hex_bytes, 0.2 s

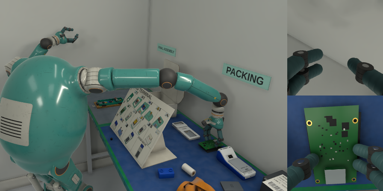R 383 626 1015, -1 100 1, -41 -1 91, 46, tips 0 -31 146, 12 32 147, -12 32 147. L -496 168 1665, 54 -23 81, -59 -79 17, 33, tips 0 26 146, 12 -24 147, -12 -25 147. Base. Camera 659, 1 35 94, 100 -4 0

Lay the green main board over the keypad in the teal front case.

8078186EB800800800C18800800800800800800800800800800800800800800800BD3800800800800800800800800800800800800
